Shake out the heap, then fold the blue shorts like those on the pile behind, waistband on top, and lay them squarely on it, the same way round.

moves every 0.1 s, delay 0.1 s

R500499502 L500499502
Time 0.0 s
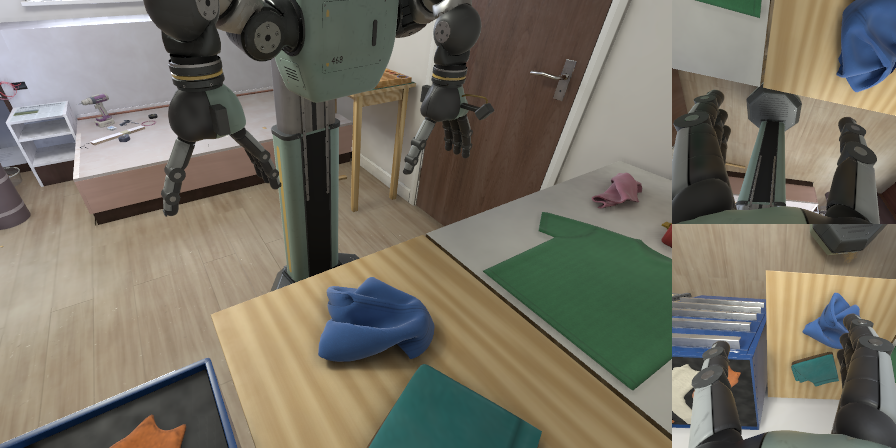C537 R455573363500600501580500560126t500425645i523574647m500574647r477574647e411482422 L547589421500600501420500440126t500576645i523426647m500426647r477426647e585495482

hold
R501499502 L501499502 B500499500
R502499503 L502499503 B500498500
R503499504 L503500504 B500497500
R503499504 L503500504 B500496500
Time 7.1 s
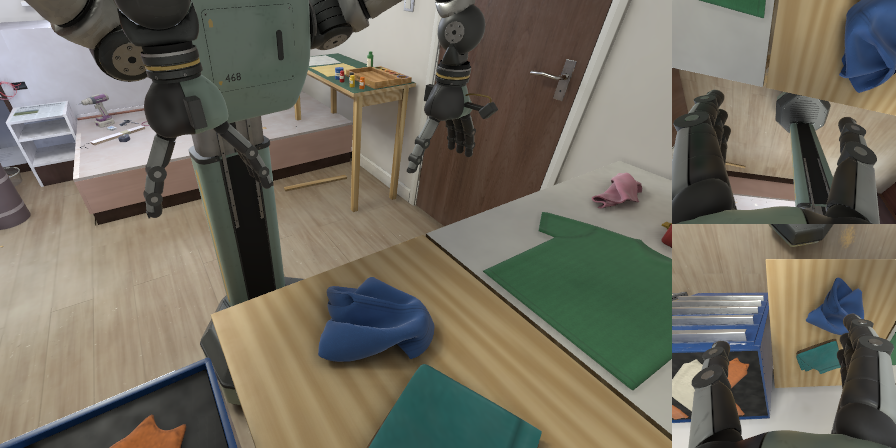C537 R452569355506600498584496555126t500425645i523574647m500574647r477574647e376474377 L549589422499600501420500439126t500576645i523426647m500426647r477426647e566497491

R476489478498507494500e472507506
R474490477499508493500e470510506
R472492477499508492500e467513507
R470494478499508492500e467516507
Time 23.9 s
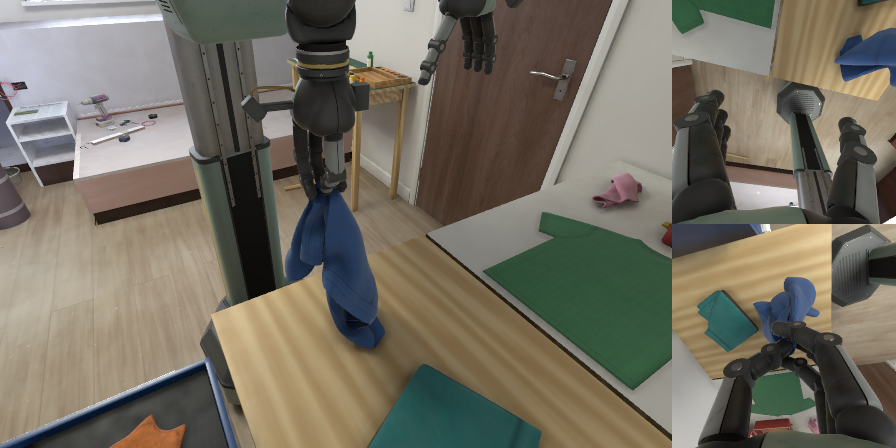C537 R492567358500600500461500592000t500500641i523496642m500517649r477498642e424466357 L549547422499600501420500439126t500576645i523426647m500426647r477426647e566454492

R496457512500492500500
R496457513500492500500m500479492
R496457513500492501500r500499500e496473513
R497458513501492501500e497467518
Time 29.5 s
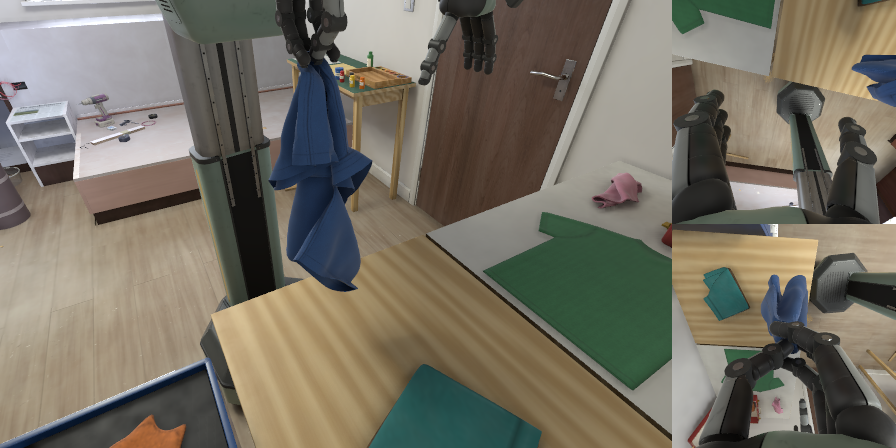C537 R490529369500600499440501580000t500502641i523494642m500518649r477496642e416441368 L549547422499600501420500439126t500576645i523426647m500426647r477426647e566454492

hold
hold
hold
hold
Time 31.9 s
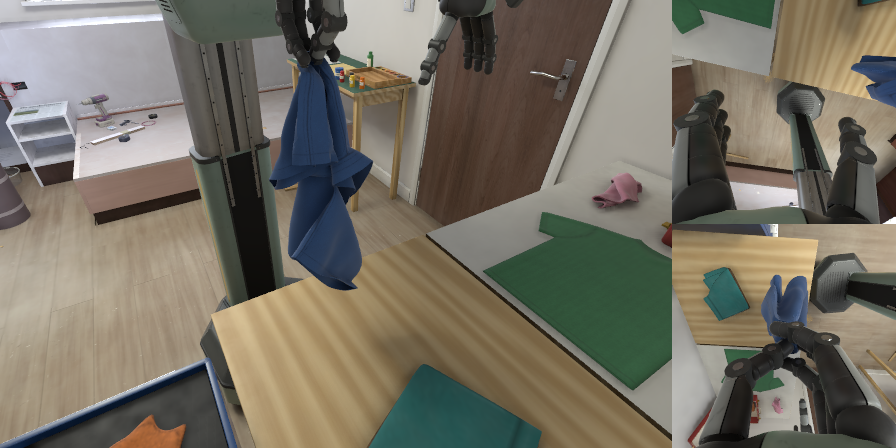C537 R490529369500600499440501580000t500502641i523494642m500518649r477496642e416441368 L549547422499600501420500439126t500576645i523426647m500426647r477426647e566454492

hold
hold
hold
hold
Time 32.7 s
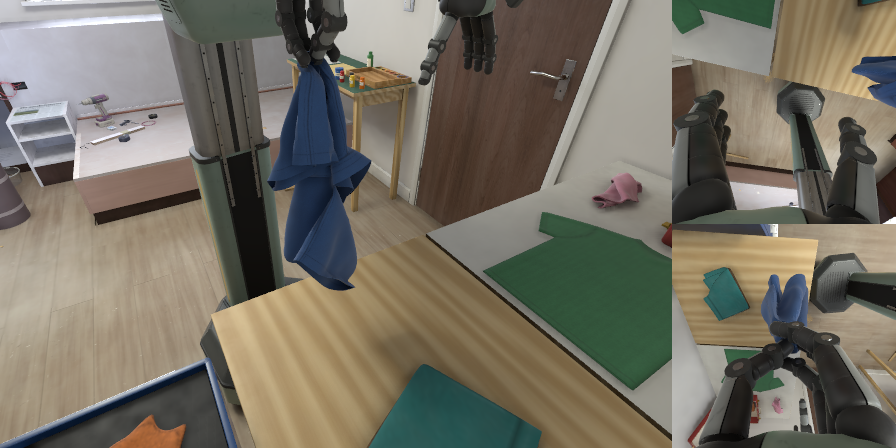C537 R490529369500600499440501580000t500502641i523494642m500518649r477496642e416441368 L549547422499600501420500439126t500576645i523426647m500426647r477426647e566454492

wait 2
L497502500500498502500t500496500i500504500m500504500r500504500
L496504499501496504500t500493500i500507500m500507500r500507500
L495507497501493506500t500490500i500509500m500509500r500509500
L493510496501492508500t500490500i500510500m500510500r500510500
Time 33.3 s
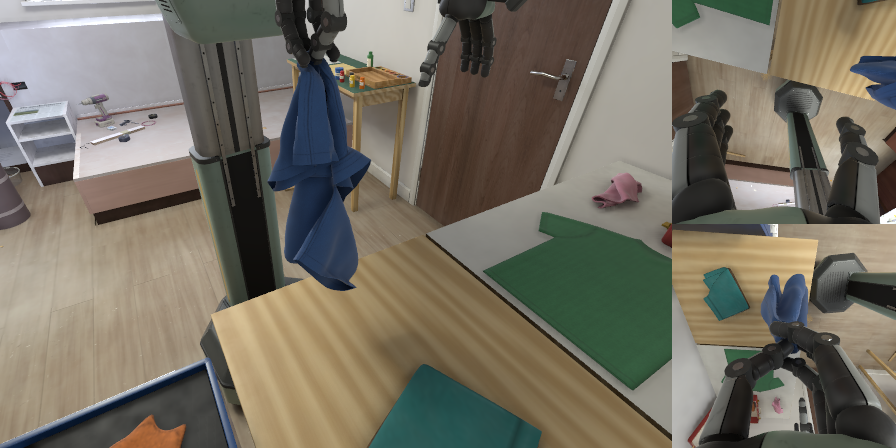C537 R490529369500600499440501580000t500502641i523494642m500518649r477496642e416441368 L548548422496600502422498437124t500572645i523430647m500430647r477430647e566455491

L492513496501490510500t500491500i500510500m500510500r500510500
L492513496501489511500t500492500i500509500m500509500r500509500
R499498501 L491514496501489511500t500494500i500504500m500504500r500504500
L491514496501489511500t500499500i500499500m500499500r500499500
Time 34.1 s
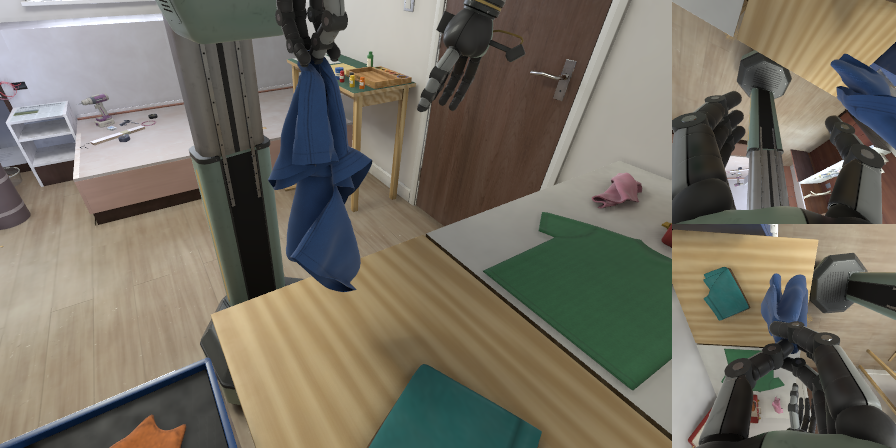C537 R490529369500600499440501580000t500502641i523494642m500518649r477496642e416441368 L542560418465594500450481415097t500560646i523445647m500445647r477445647e572469491

L491514496501488511500t500488500i500505500m500505500r500505500
L491515496501488511500t500499500i500501500m500501500r500501500
R498499501 L491514496501489511500t500499500
L491514496501489512500t500502500
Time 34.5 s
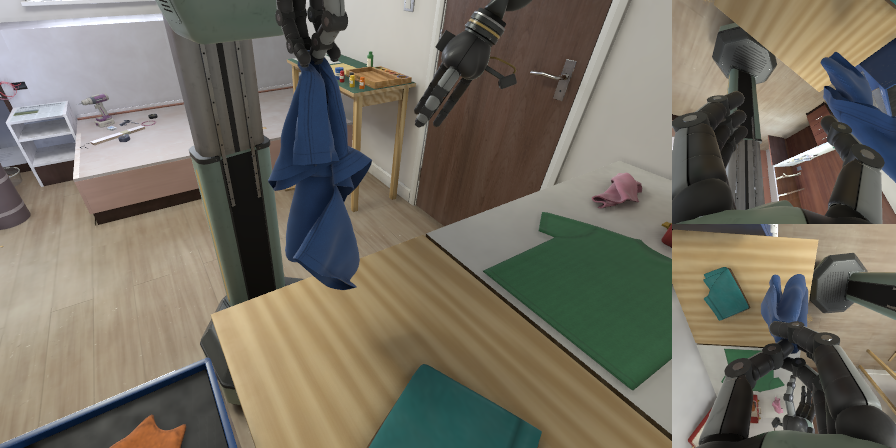C537 R490529369500600499440501580000t500502641i523494642m500518649r477496642e416441368 L538566415451587494469476408088t500554646i523448647m500448647r477448647e574478493

L491514496501489511500
L490515496501488511500
L490514496501488511500
L491515497501488511500
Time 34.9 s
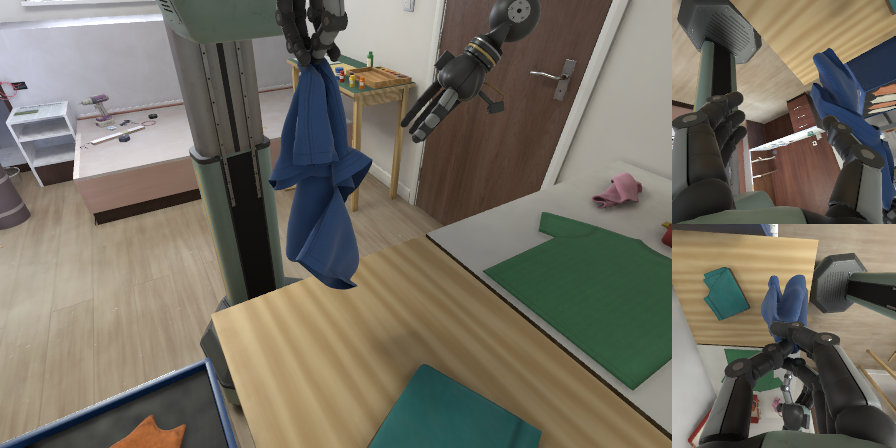C537 R490529369500600499440501580000t500502641i523494642m500518649r477496642e416441368 L534573413438577486490475404091t500556646i523446647m500446647r477446647e576487496

L491515497501488511500
L490515497502489512500
L491514496501489511500
L491515496501488511500
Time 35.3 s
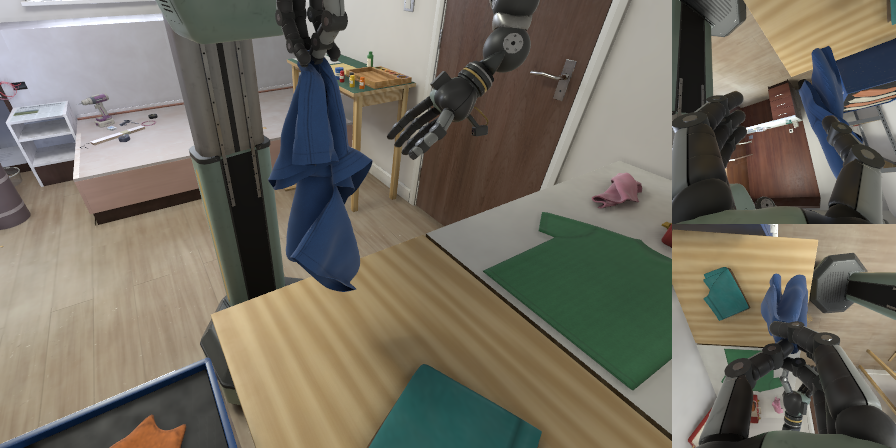C537 R490529369500600499440501580000t500502641i523494642m500518649r477496642e416441368 L530579411429566476511478403091t500556646i523446647m500446647r477446647e576497500

L490514496501488511500
L490514496501488511500
L490514496501488511500
L490515497501489511500
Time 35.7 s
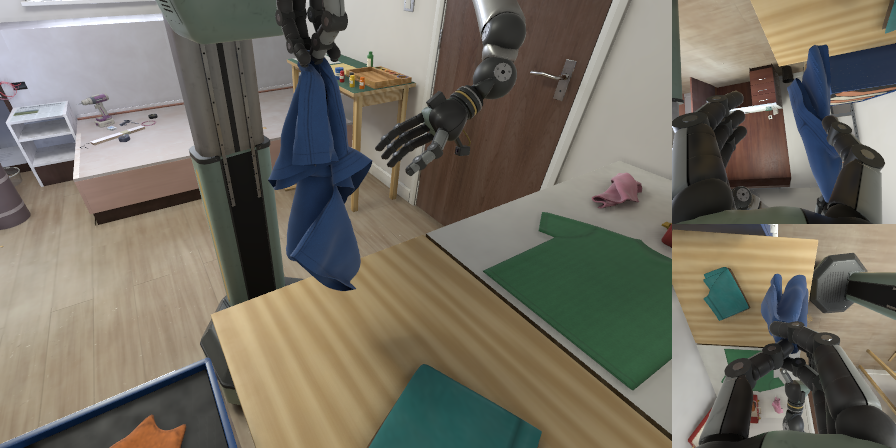C537 R490529369500600499440501580000t500502641i523494642m500518649r477496642e416441368 L526586409424554464532483407091t500556646i523446647m500446647r477446647e576507504

L490515496501489511500
L490515496502488511500
L490514497502489510500
L491511497501490509500
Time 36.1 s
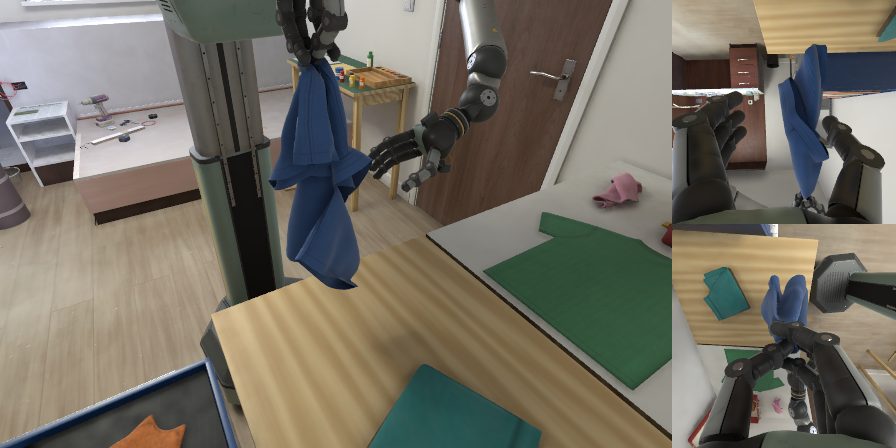C537 R490529369500600499440501580000t500502641i523494642m500518649r477496642e416441368 L523592407423543453549493413091t500556646i523446647m500446647r477446647e574516508

L493508498500492507500
L495506499500495505500
L497503499500497503500
hold
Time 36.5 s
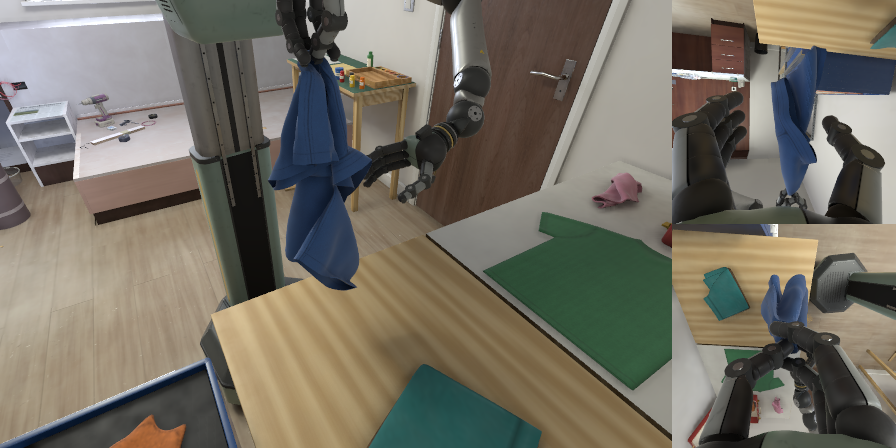C537 R490529369500600499440501580000t500502641i523494642m500518649r477496642e416441368 L520596405425535444559499419091t500556646i523446647m500446647r477446647e572523510

hold
hold
hold
hold
L498499501
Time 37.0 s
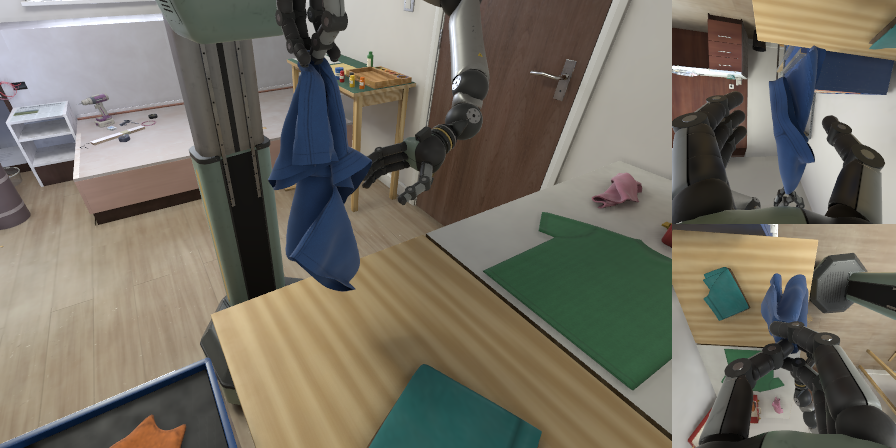C537 R490529369500600499440501580000t500502641i523494642m500518649r477496642e416441368 L520597405425534443560500420091t500556646i523446647m500446647r477446647e571523510

L497499501
hold
hold
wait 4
L496501499499500501500t500496500i500503500m500503500r500503500
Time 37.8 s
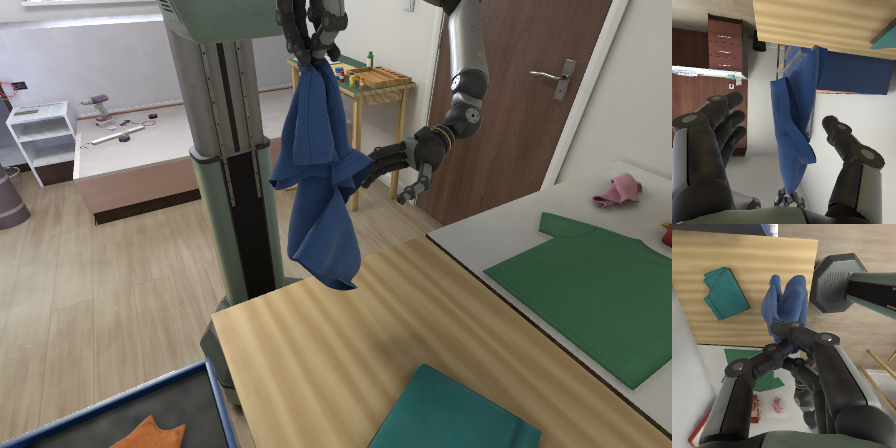C537 R490529369500600499440501580000t500502641i523494642m500518649r477496642e416441368 L519597405425534443560500420091t500556646i523446647m500446647r477446647e571523511

L493503497498500502500t500492500i500506500m500506500r500506500
L489505495497501504500t500489500i500509500m500509500r500509500
L487506493496501505500t500491500i500511500m500511500r500511500
L486509492496500506500t500493500i500511500m500511500r500511500e494515486
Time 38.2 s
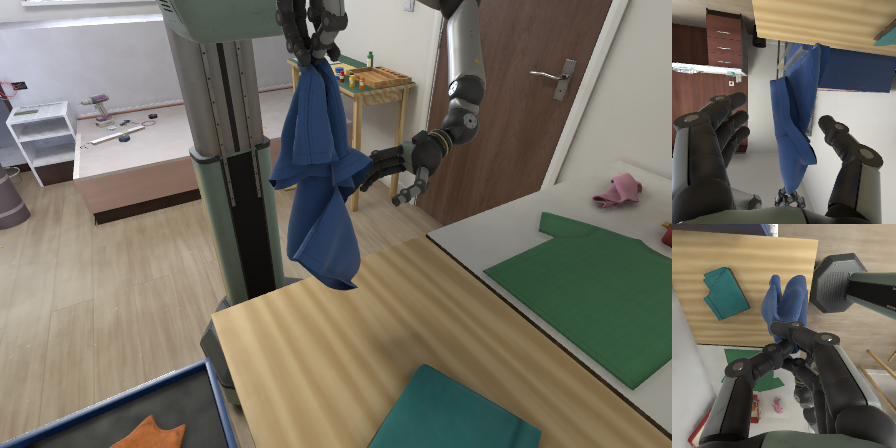C537 R490529369500600499440501580000t500502641i523494642m500518649r477496642e416441368 L517598404423530443560500420080t500549646i523452647m500452647r477452647e570526509

L484509492495500507500t500495499i500511500m500511500r500511500e492519485
L483509491495501508500t500495499i500505500m500505500r500505500
L483510491495501508500t500494500i500505500m500505500r500505500
L484509491495500507500t500496500i500505500m500505500r500505500
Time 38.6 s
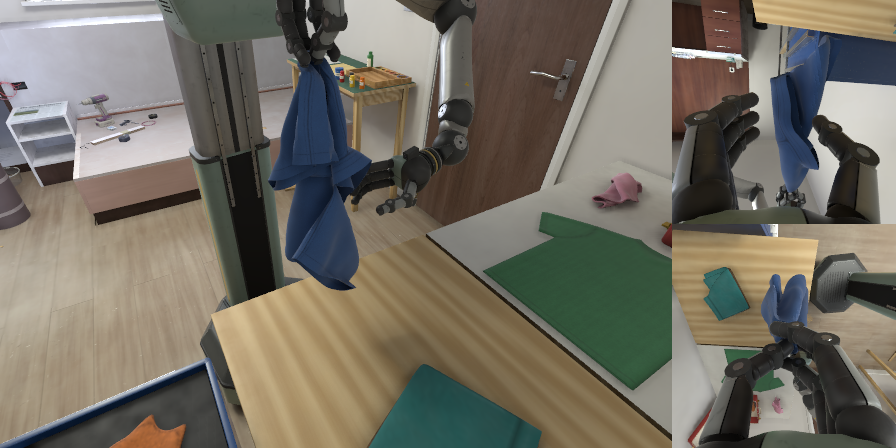C537 R490529369500600499440501580000t500502641i523494642m500518649r477496642e416441368 L511602400420517442559501419061t500542645i523464647m500464647r477464647e567534503

L484510492495500507500t500495500
L484510491494500507500t500495500
L484510491494500507500t500495500
L485509492495501506500t500497499i500502499m500502499r500502499
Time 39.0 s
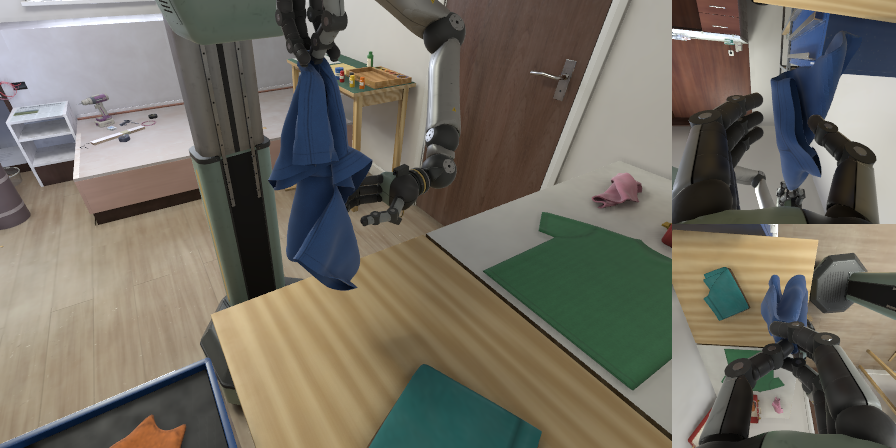C537 R490529369500600499440501580000t500502641i523494642m500518649r477496642e416441368 L504606396419504442558500419051t500537645i523468647m500468647r477468647e560544497

L487507493496501506500t500498500i500500499m500500499r500500499
L489505494497500505500
L492504496498500503500t500499500i500499500m500499500r500499500
L496502499
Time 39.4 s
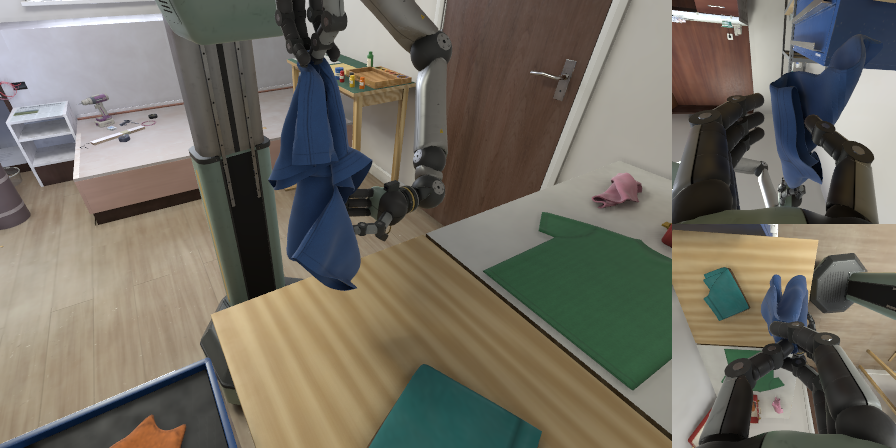C537 R490529369500600499440501580000t500502641i523494642m500518649r477496642e416441368 L499610392418493443557500418048t500534645i523469646m500469646r477469646e553552492

hold
hold
hold
hold
hold
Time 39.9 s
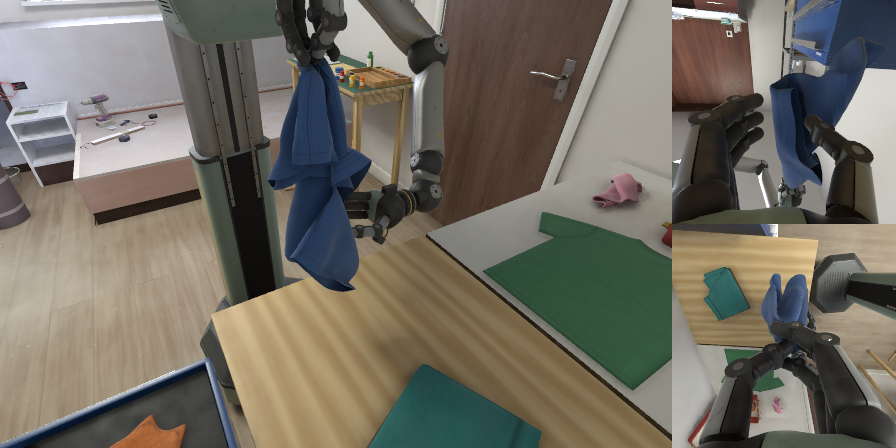C537 R490529369500600499440501580000t500502641i523494642m500518649r477496642e416441368 L498610392418492443557500418047t500534645i523468646m500468646r477468646e552553491

L499499500
L500499500
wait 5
L496499499
L494499497500501500500
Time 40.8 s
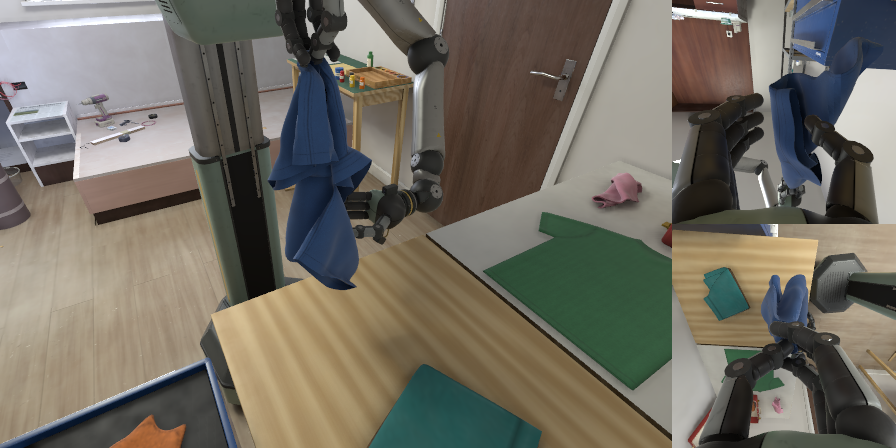C537 R490529369500600499440501580000t500502641i523494642m500518649r477496642e416441368 L498610392418492443557500418047t500534645i523468646m500468646r477468646e552553491

L491499495500503500500t500499500
L488499493500504500500i500501500m500501500r500501500
L487499492500504500500t500497499
L488499492500503500500t500499500
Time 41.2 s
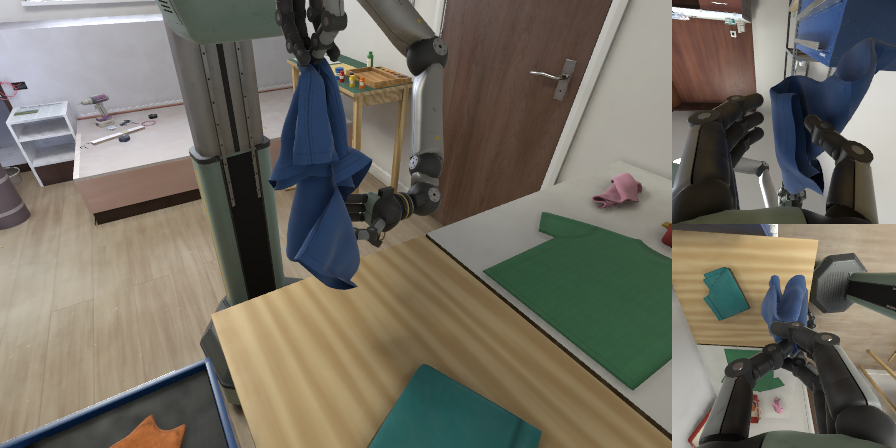C537 R490529369500600499440501580000t500502641i523494642m500518649r477496642e416441368 L495610389416492446554500416047t500533645i523468646m500468646r477468646e550554487

L488499492500503500500t500498500
L488500493500504500500t500495499i500502500m500502500r500502500
L488499493500504500500t500499500i500500501m500500501r500500501
L488499493500504500500t500501500i500501500m500501500r500501500
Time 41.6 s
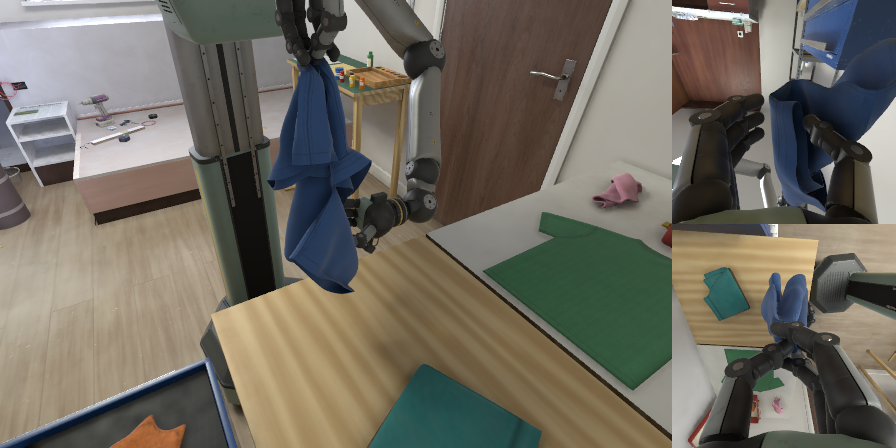C537 R490529369500600499440501580000t500502641i523494642m500518649r477496642e416441368 L490610386413491451549500413044t500531644i523469646m500469646r477469646e548554481

L490499494t500502501
L493499496500502499500
L496499499
hold
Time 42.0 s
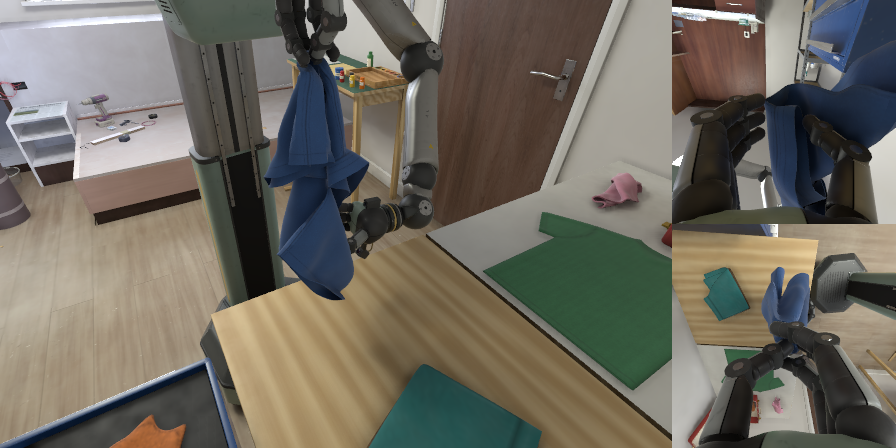C537 R490529369500600500440501580000t500502641i523494642m500518649r477496642e416441368 L486610383411491455546500411043t500531645i523470646m500470646r477470646e545554476

hold
hold
hold
hold
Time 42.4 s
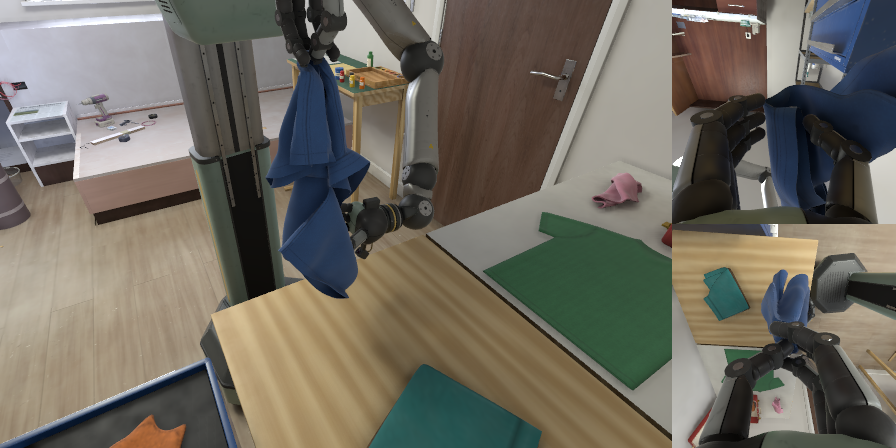C537 R490529369500600499440501580000t500502641i523494642m500518649r477496642e416441368 L486610383411492455545500411044t500532645i523470646m500470646r477470646e545554476

hold
hold
L499499501
hold
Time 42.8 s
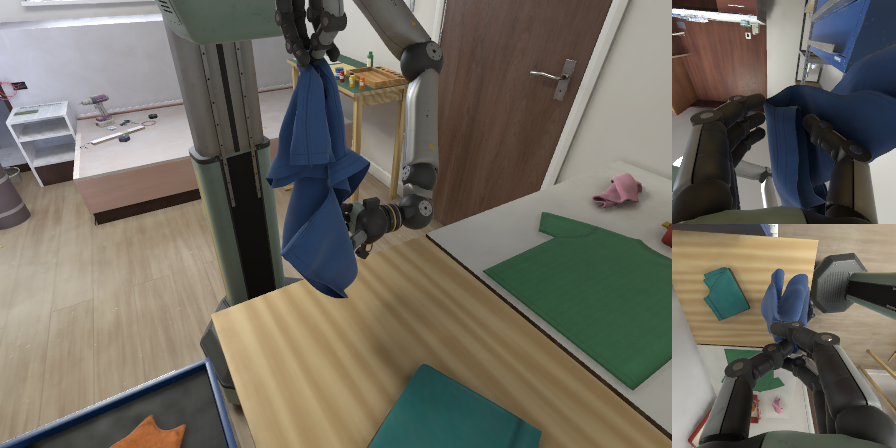C537 R490529369500600500440501580000t500502641i523494642m500518649r477496642e416441368 L486610383411492455545500411044t500532645i523470646m500470646r477470646e545554476

hold
hold
hold
hold
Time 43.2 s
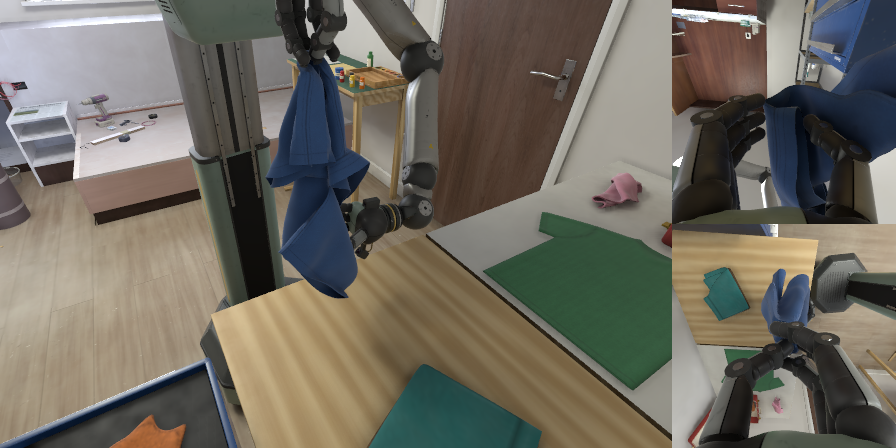C537 R490529369500600500440501580000t500502641i523494642m500518649r477496642e416441368 L486610383411492455545500411044t500532645i523470646m500470646r477470646e545554476

L498499501500498500500
L496499501500496500500
L495500502499494500500
L494499501499492500500
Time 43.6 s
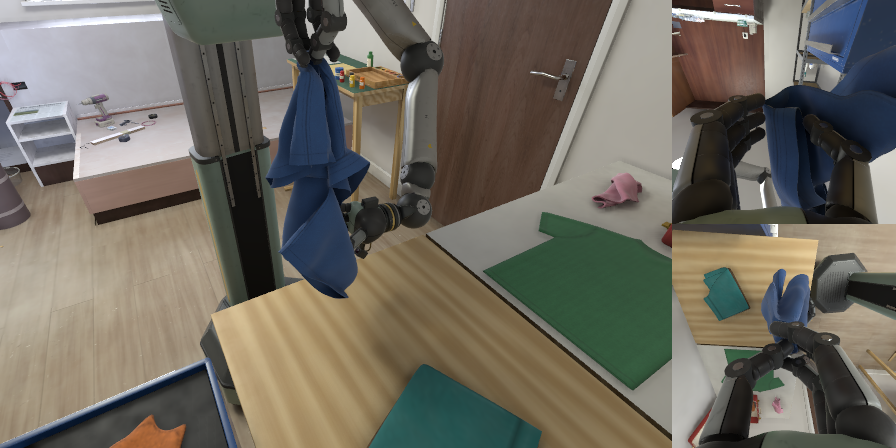C537 R490529369500600500440500580000t500502641i523494642m500518649r477496642e416441368 L485610383412492452548500412044t500532645i523470646m500470646r477470646e546555478

L493499501500491500500
L493499502500491500500
L494499501500491500500
L495499501500492500500
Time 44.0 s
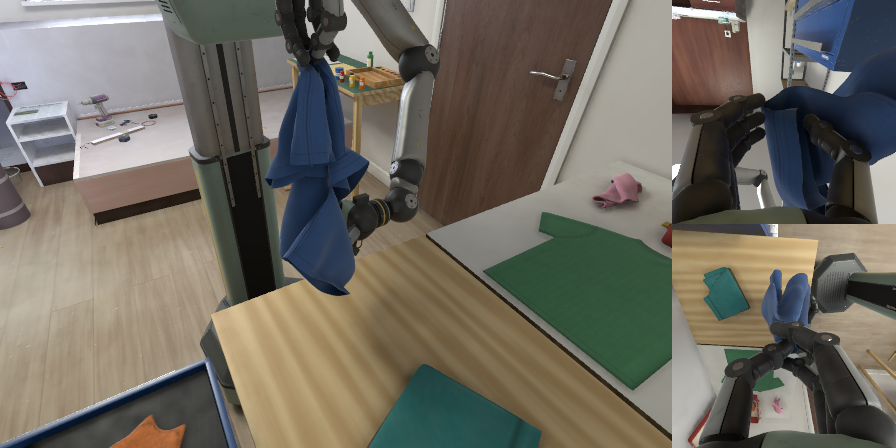C537 R490529369500600500440501580000t500502641i523494642m500518649r477496642e416441368 L483610383419492442558500419044t500532645i523470646m500470646r477470646e546558485

L495499501500494500500
L496500501500495500500
L498499501
hold
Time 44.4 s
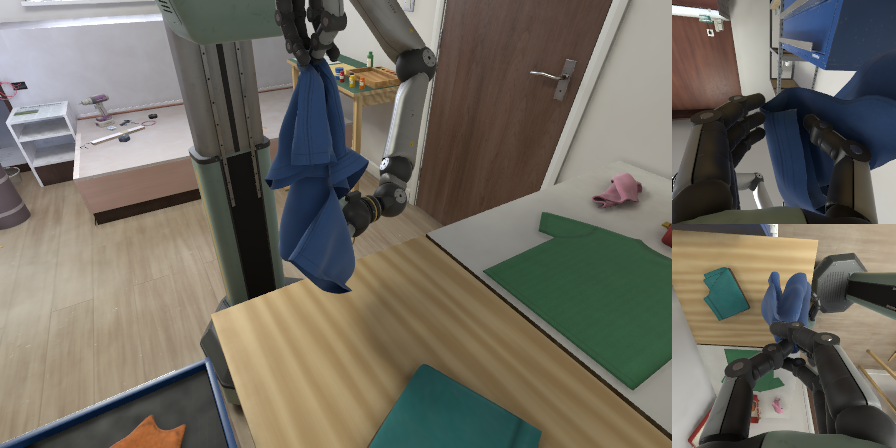C537 R490529369500600500440501580000t500502641i523494642m500518649r477496642e416441368 L481611383425492434566500425044t500532645i523470646m500470646r477470646e545560490

hold
L499500501
hold
hold
hold
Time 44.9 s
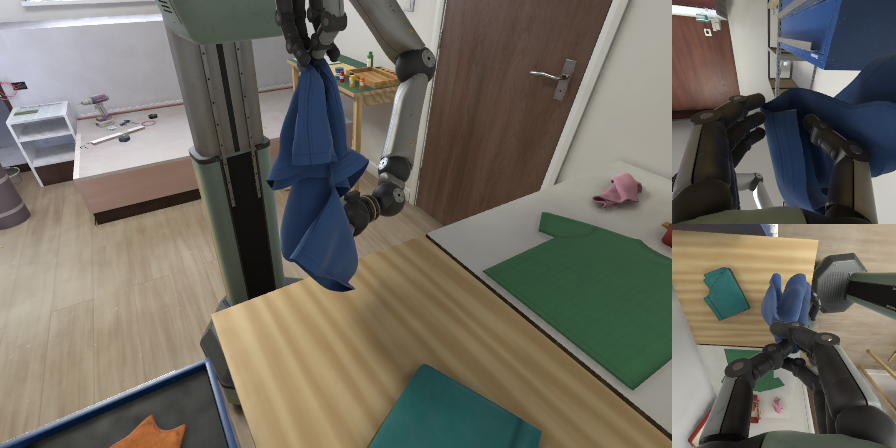C537 R490529369500600500440500580000t500502641i523494642m500518649r477496642e416441368 L481610383426492434567500425044t500532645i523470646m500470646r477470646e545560490

L498500501
hold
L499499501
hold
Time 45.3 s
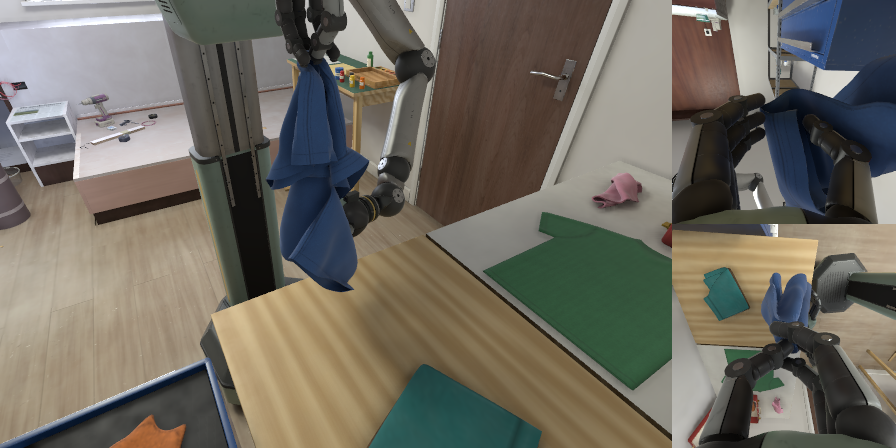C537 R490529369500600500440501580000t500502641i523494642m500518649r477496642e416441368 L481611383426492434567500425044t500532645i523470646m500470646r477470646e544560490

hold
hold
hold
hold
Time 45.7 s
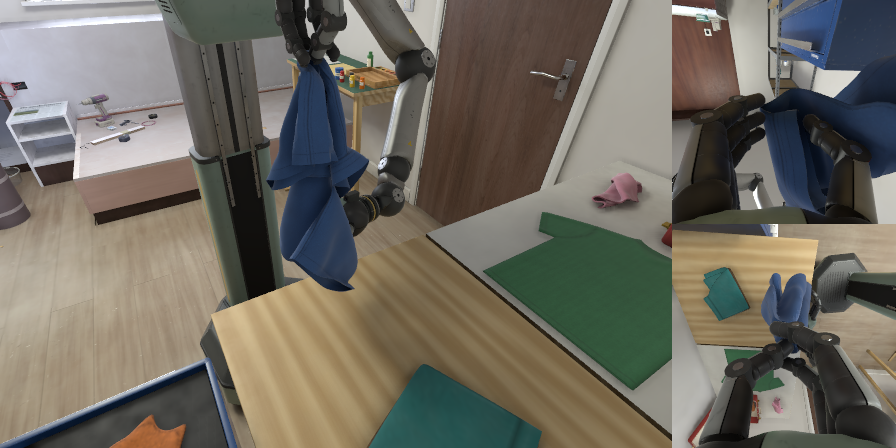C537 R490529369500600500440501580000t500502641i523494642m500518649r477496642e416441368 L481610383426492434567500425044t500532645i523470646m500470646r477470646e545560490

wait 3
L500499502t500501499i500499500m500499500r500499500
L502499504t500502499i500498500m500498500r500498500
L503500505500501500500t500503500i500497500m500497500r500497500
L503500506500502500500t500502500
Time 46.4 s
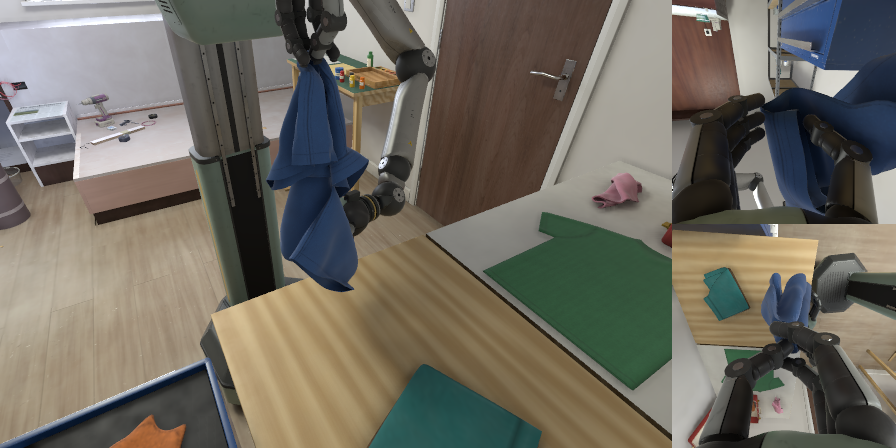C537 R490529369500600500440501580000t500502641i523494642m500518649r477496642e416441368 L482610383426492434567500425045t500532645i523470646m500470646r477470646e545560491

L504499507500502500500t500504500i500496500m500496500r500496500
L505499507500502500500t500502500i500498500m500498500r500498500
L506499507499502500500t500505500i500495500m500495500r500495500
L505499507499502500500t500502500i500498500m500498500r500498500
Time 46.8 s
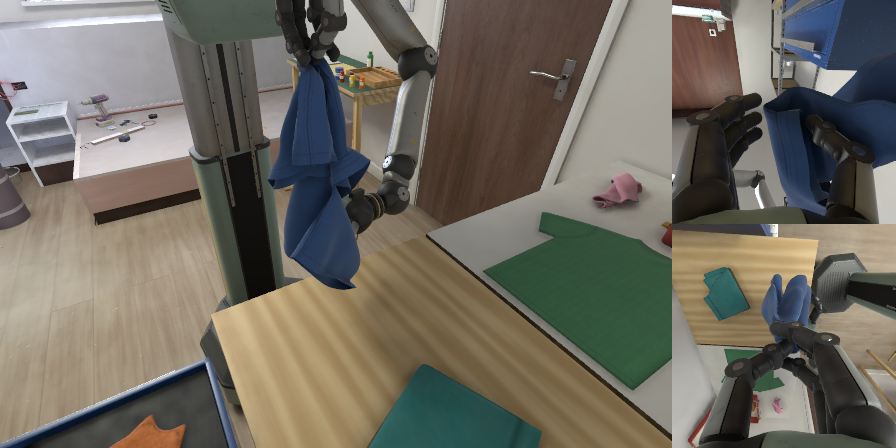C537 R490529369500600500440501580000t500502641i523494642m500518649r477496642e416441368 L483611386424492436565500424051t500535645i523466646m500466646r477466646e546559491

L504500507500503500500t500505500i500495500m500495500r500495500
L504499507t500502500i500498500m500498500r500498500
L504499507500502500500t500505500i500495500m500495500r500495500
L503500507500503500500t500502500i500499500m500499500r500499500
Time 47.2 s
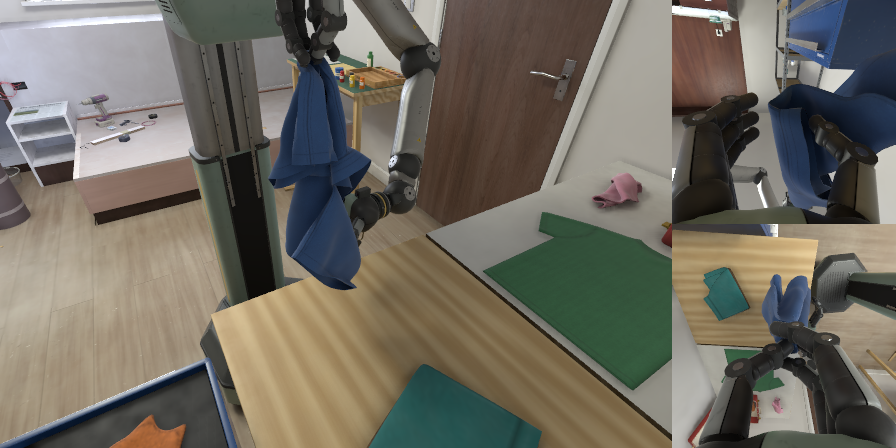C537 R490529369500600500440501580000t500502641i523494642m500518649r477496642e416441368 L486611389422491438562500422059t500539645i523462646m500462646r477462646e548557492

L503500506500503500500t500505500i500496500m500496500r500496500
L503499505500503500500t500502500i500499500m500499500r500499500
L503499505500504500500t500505500i500495500m500495500r500495500
L503499506500504500500t500501500i500499500m500499500r500499500
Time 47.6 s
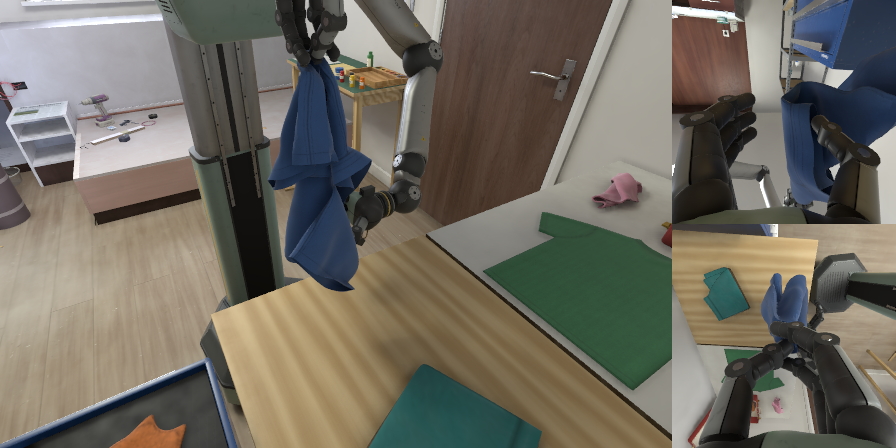C537 R490529369500600499440501580000t500502641i523494642m500518649r477496642e416441368 L488611391419491442559500419065t500542645i523459646m500459646r477459646e549556492

L503499506500504500500t500504500i500496500m500496500r500496500
L503499506500504500500t500501500i500499500m500499500r500499500
L502499505500504500500t500505500i500495500m500495500r500495500
L502499504500504500500t500501500i500499500m500499500r500499500
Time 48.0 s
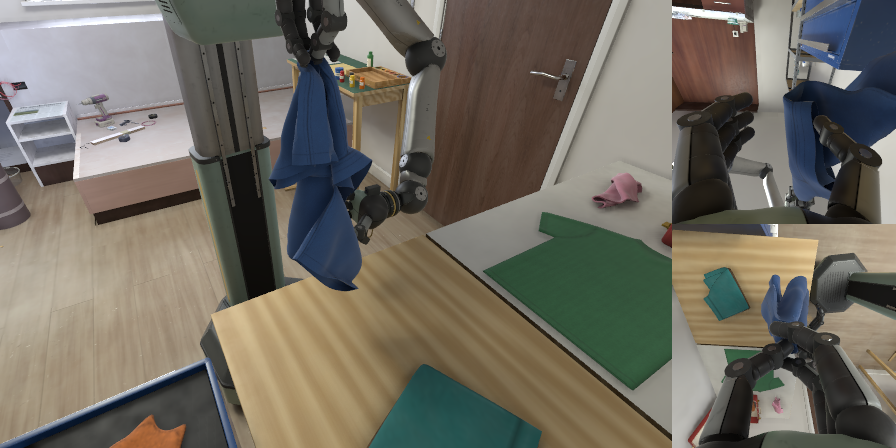C537 R490529369500600499440501580000t500502641i523494642m500518649r477496642e416441368 L489611394416491447554500416071t500545645i523456646m500456646r477456646e551554490

L501499505500504500500t500504500i500496500m500496500r500496500
L501499505500503499500t500501500i500499500m500499500r500499500
L501499504499503499500t500505500i500496500m500496500r500496500
L501499504499503500500t500501500i500499500m500499500r500499500
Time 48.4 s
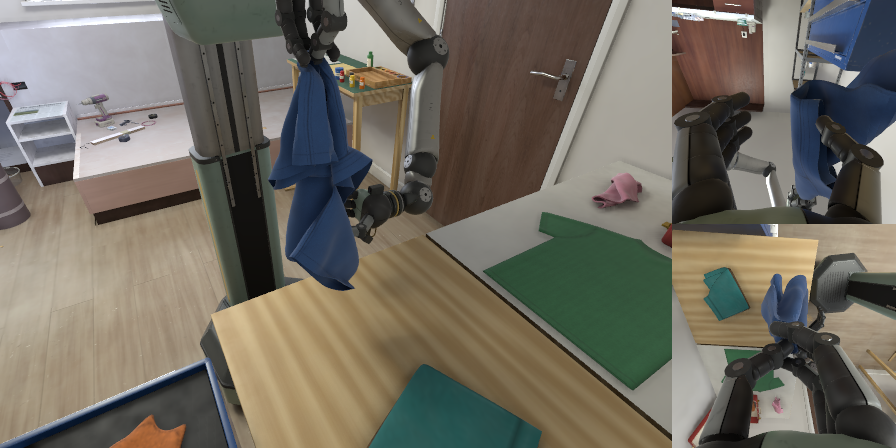C537 R490529369500600500440501580000t500502641i523494642m500518649r477496642e416441368 L490611396413492451549500413077t500548645i523453646m500453646r477453646e552553489

L500500503500503500500t500504500i500496500m500496500r500496500
L500499502t500507500i500494500m500494500r500494500
L500499501500501500500t500510500i500490500m500490500r500490500
Lt500511500i500490500m500490500r500490500
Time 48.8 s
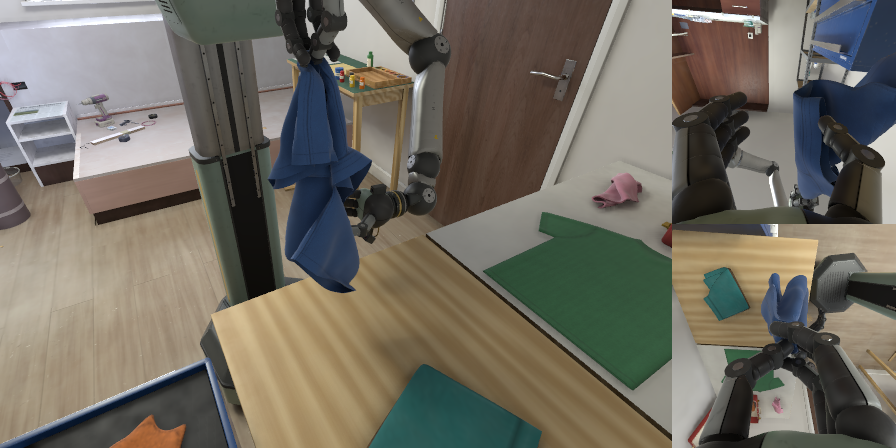C537 R490529369500600499440501580000t500502641i523494642m500518649r477496642e416441368 L491611397411491455546500411085t500552645i523449646m500449646r477449646e552552487

L499499501
hold
Lt500502500
hold
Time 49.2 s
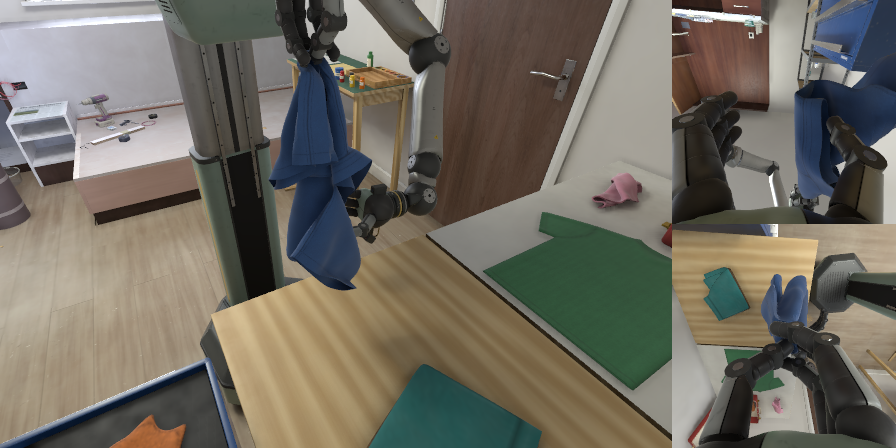C537 R490529369500600499440501580000t500502641i523494642m500518649r477496642e416441368 L491611397411491455545500411103t500561645i523440647m500440647r477440647e552552487

hold
hold
hold
hold
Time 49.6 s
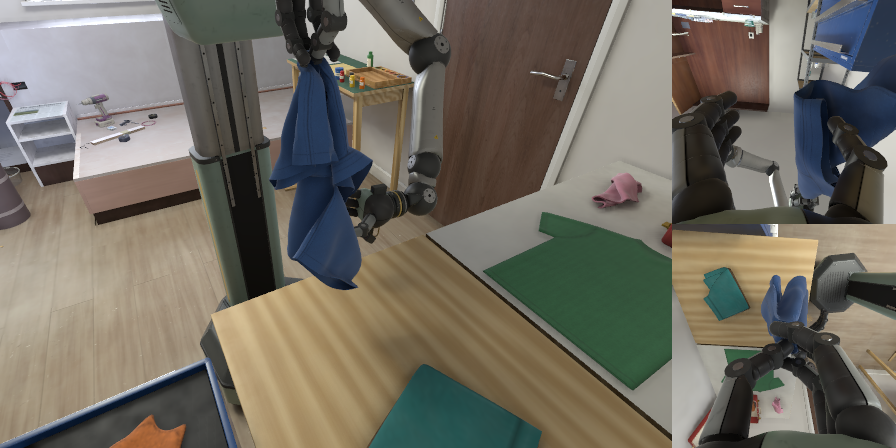C537 R490529369500600499440501580000t500502641i523494642m500518649r477496642e416441368 L491611397411491455545500411105t500562645i523440647m500440647r477440647e552552487

hold
hold
hold
hold
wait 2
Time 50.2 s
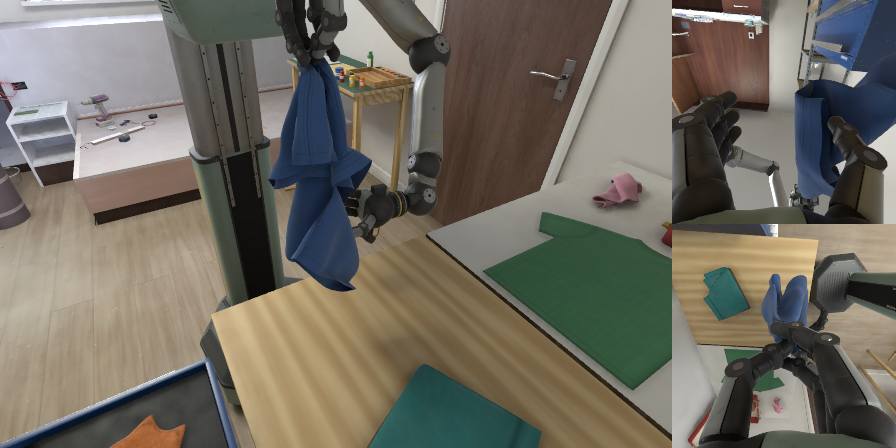C537 R490529369500600500440501580000t500502641i523494642m500518649r477496642e416441368 L491611397411491455545500411105t500562645i523440647m500440647r477440647e552552487

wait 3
L498499499
L497500497
L495500495
L493500494
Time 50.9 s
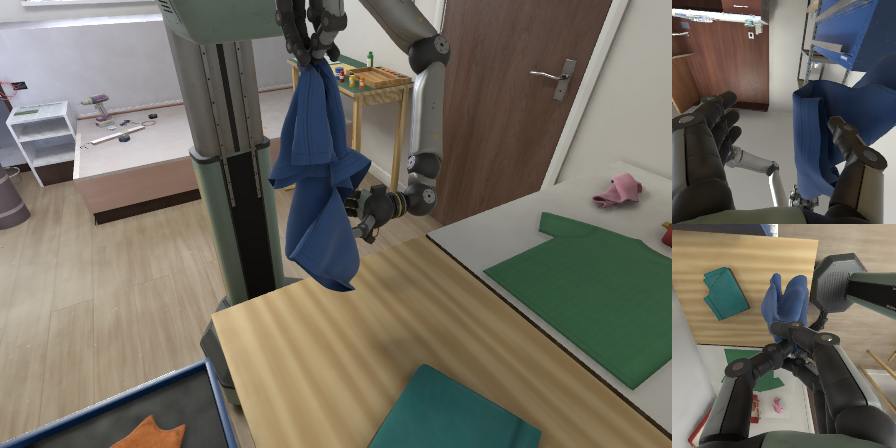C537 R490529369500600499440501580000t500502641i523494642m500518649r477496642e416441368 L491611396411491455545500411105t500562645i523440647m500440647r477440647e551552487

L492501494
L493501495
L492500496
L491499496
